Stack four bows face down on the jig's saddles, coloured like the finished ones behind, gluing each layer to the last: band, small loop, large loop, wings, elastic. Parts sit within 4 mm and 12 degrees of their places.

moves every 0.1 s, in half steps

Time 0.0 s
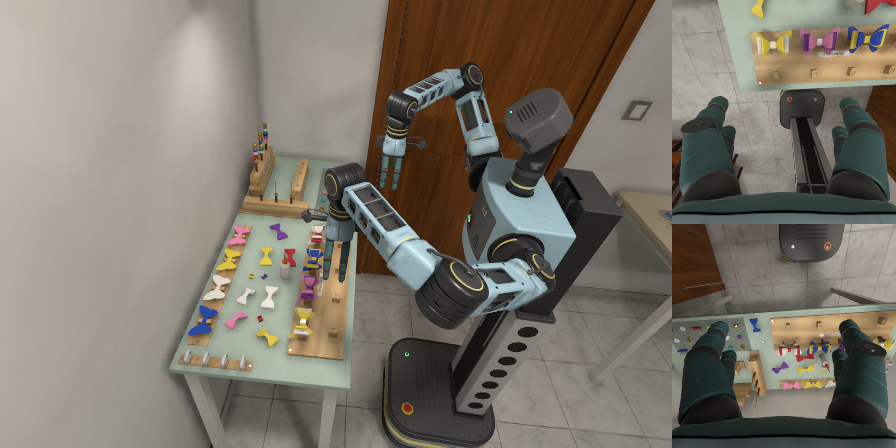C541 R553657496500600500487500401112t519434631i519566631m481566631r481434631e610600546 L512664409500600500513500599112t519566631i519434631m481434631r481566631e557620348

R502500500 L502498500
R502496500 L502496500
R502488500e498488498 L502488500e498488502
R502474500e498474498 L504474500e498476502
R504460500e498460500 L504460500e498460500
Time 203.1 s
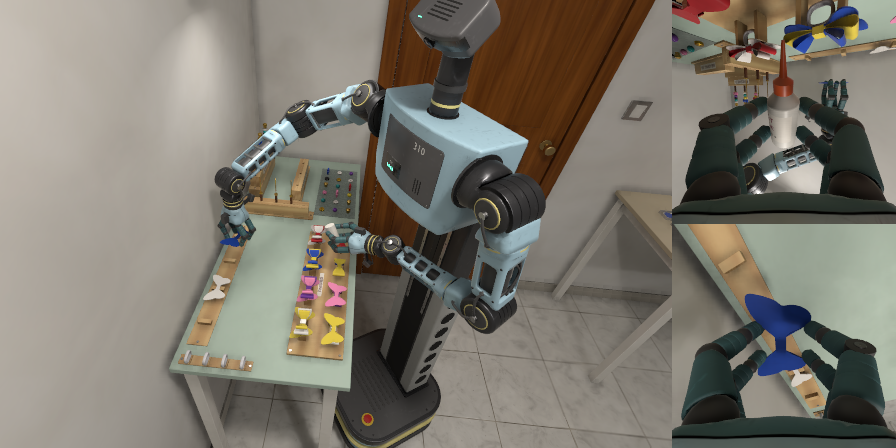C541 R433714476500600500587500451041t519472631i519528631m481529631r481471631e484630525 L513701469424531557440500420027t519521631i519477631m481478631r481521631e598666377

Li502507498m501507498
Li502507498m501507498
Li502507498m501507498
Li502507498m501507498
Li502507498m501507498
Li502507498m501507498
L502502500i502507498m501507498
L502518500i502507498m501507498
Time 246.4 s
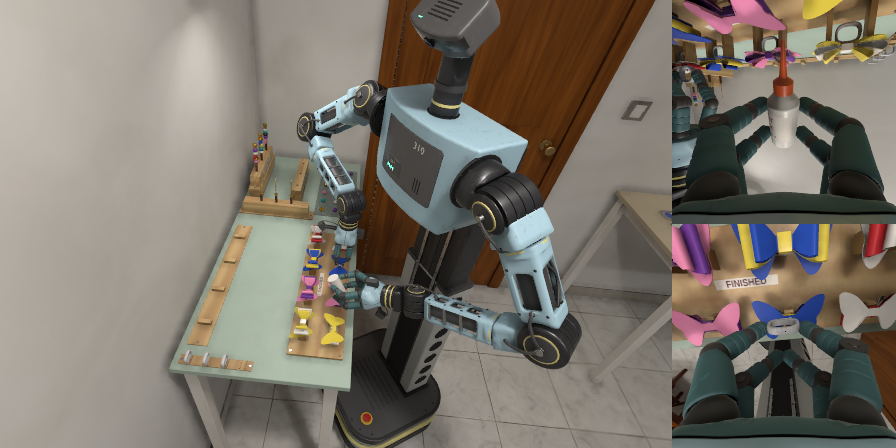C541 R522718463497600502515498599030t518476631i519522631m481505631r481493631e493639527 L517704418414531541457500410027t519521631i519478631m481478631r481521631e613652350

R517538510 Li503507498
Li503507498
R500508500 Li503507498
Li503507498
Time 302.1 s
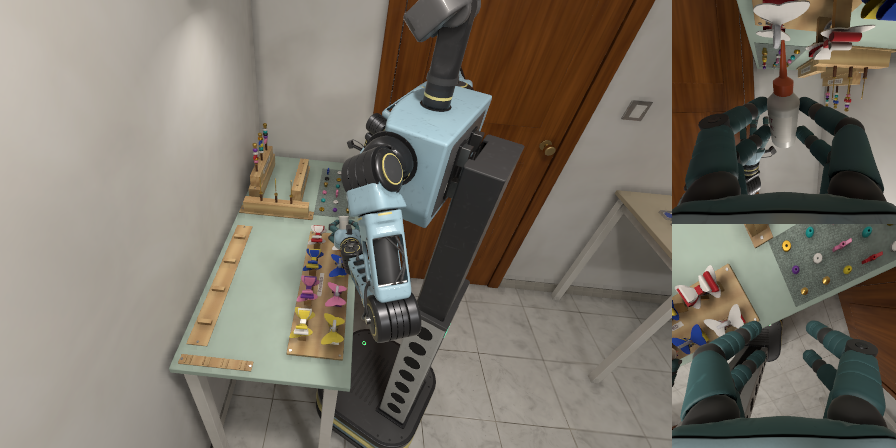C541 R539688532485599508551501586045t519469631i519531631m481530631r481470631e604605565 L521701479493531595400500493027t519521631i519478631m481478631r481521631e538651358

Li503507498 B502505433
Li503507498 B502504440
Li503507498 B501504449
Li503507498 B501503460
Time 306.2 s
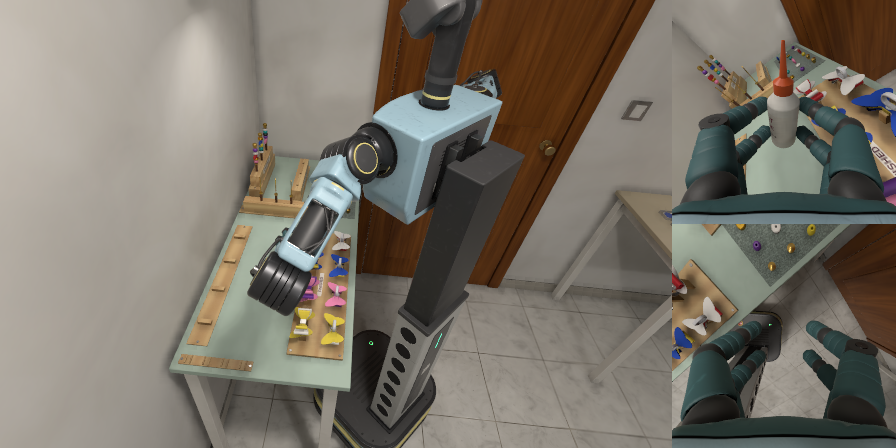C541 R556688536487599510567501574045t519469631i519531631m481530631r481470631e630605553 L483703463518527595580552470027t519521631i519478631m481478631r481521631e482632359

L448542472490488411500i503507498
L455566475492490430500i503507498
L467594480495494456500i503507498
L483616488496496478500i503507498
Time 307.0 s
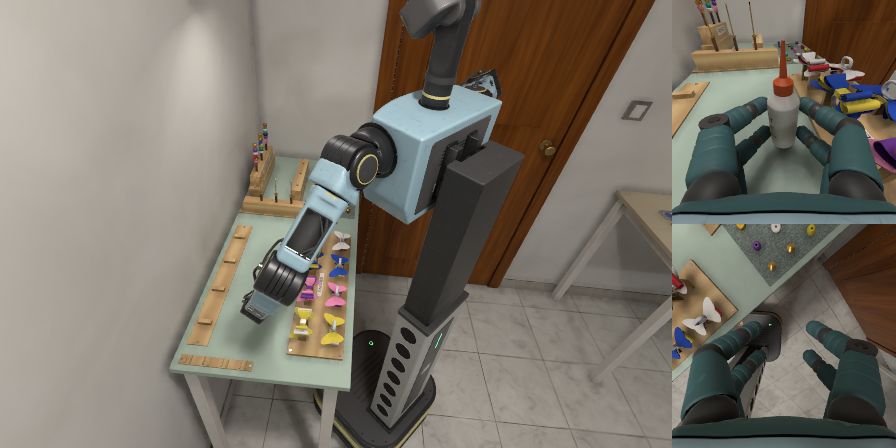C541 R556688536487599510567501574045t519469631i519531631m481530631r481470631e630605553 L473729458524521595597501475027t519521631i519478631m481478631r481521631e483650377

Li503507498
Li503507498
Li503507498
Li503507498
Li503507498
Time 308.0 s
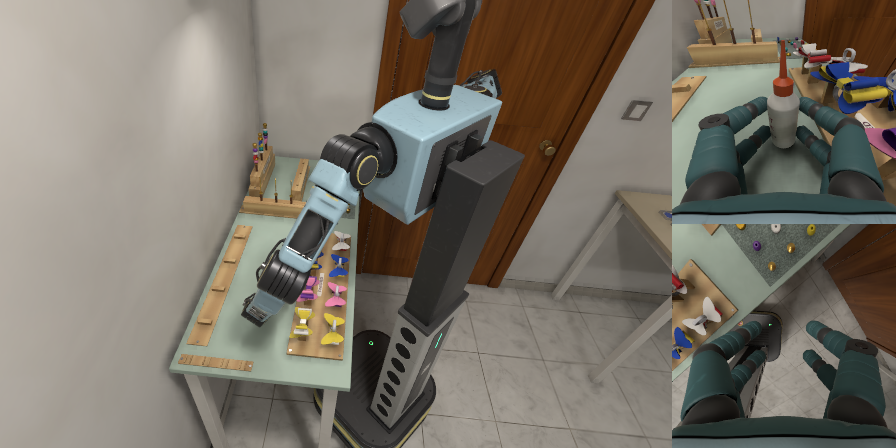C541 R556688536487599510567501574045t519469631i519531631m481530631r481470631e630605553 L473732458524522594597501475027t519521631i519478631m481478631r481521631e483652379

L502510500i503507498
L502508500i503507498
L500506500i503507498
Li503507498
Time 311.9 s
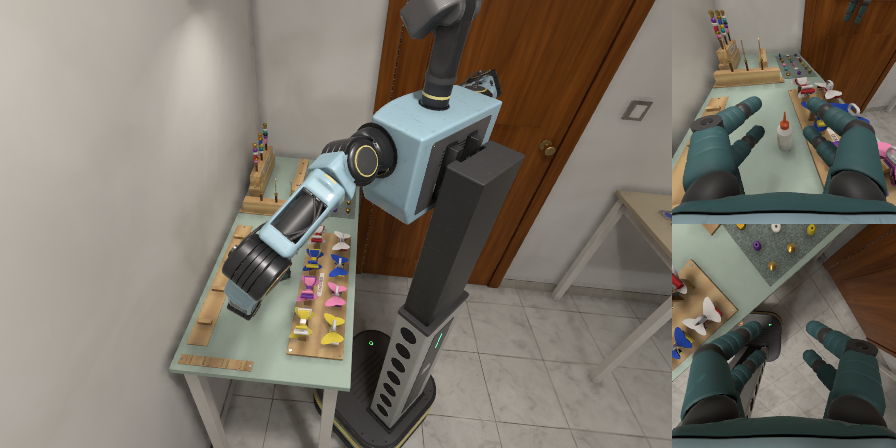C541 R556688536487599510567501574045t519469631i519531631m481530631r481470631e630605553 L469703444524523595597501476046t519531631i519469631m481469631r481531631e474625361

L503428494e465422496
L504456498e480456500
hold
hold
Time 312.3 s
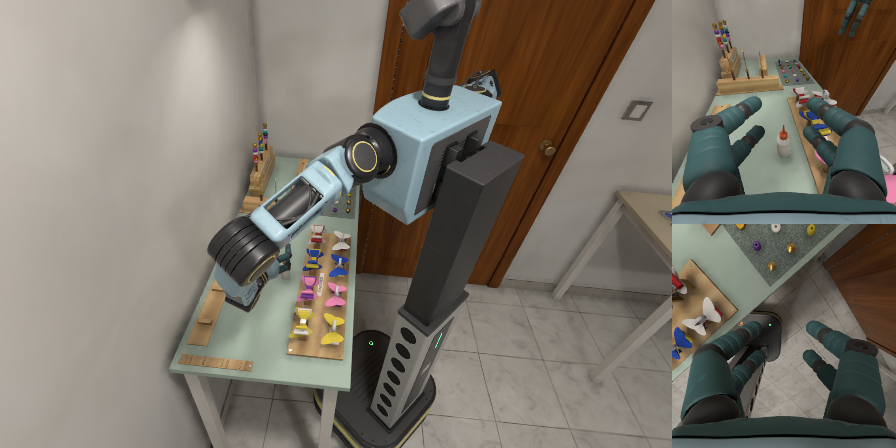C541 R556688536487599510567501574045t519469631i519531631m481530631r481470631e630605553 L470696443524522595597501475046t519531631i519469631m481469631r481531631e469615360

hold
hold
hold
hold
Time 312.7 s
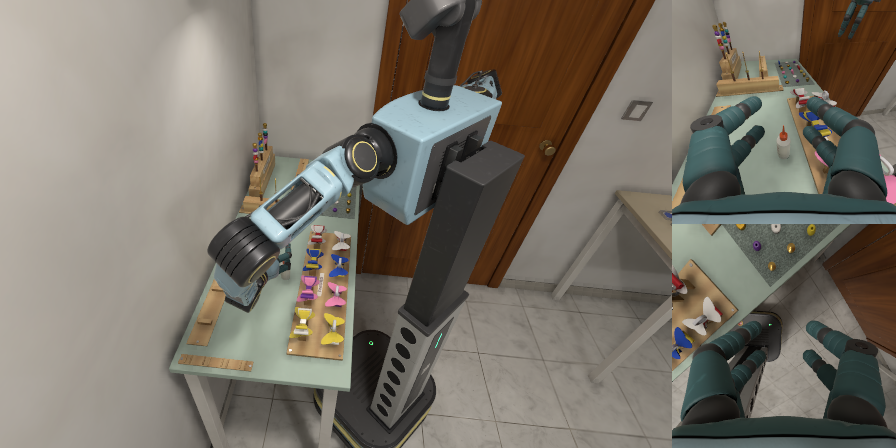C541 R556688536487599510567501574045t519469631i519531631m481530631r481470631e630605553 L470695443524521595597501475046t519531631i519469631m481469631r481531631e470615360

hold
hold
hold
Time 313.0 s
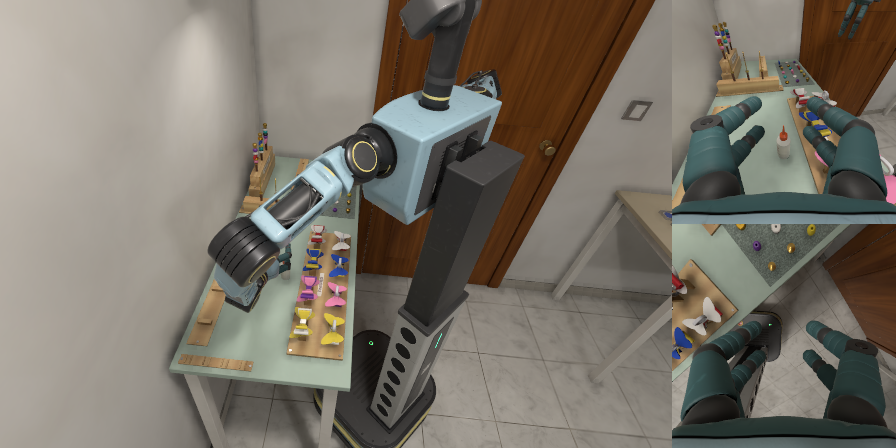C541 R556688536487599510567501574045t519469631i519531631m481530631r481470631e630605553 L470695443524521595597501475046t519531631i519469631m481469631r481531631e470615360

hold
hold
hold
hold
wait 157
done
